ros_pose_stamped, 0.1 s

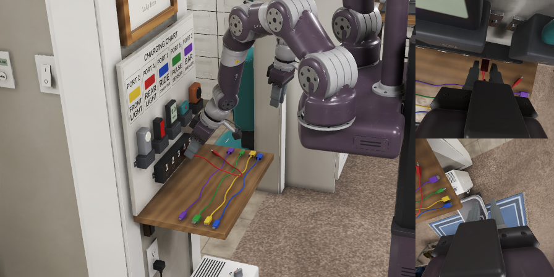R 349 -344 130, 17 -3 -99, -17 -99 0, 26. L 527 -41 73, 51 -1 -86, -1 -100 0, 27. Base. Camera -161 1501 983, 34 -82 -46, -93 -36 -4
right_pose: {position: {x: 0.3485, y: -0.3440, z: 0.1298}, orientation: {x: 0.993, y: -0.086, z: 0.085, w: 0.009}}
right_gripper: {position: 0.0260}
left_pose: {position: {x: 0.5272, y: -0.0415, z: 0.0733}, orientation: {x: 0.965, y: -0.004, z: 0.262, w: 0.003}}
left_gripper: {position: 0.0267}
base: {forward: 0.0000, left: 0.0000, turn_left: 0.000}

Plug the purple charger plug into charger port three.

right_pose: {position: {x: 0.3492, y: -0.3437, z: 0.1294}, orientation: {x: 0.993, y: -0.086, z: 0.085, w: 0.009}}
left_pose: {position: {x: 0.5271, y: -0.0412, z: 0.0729}, orientation: {x: 0.965, y: -0.003, z: 0.263, w: 0.001}}
base: {forward: -0.0002, left: 0.0000, turn_left: 0.000}
